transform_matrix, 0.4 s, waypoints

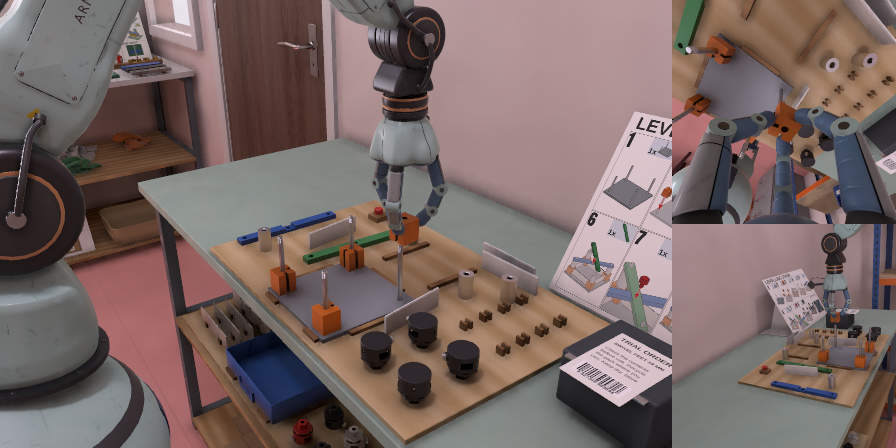R 426 -130 155, 1 0 -100, -18 -98 0, 28, tips 0 -20 146, 21 11 147, -21 11 147. Base. Camera -223 -582 517, 67 60 -42, 66 -75 -3
matrix: 0.984 -0.176 0.006 0.426 -0.176 -0.984 -0.004 -0.130 0.007 0.003 -1.000 0.155; gripper: 0.028; thumb: 0.000 -0.020 0.146; index: 0.021 0.011 0.147; middle: -0.021 0.011 0.147
base: 0.000 0.000 0.000

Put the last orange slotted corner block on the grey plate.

matrix: 0.958 -0.286 -0.001 0.428 -0.286 -0.958 0.006 -0.122 -0.003 -0.005 -1.000 0.148; gripper: 0.013; thumb: 0.000 -0.016 0.144; index: 0.011 0.007 0.143; middle: -0.010 0.006 0.142
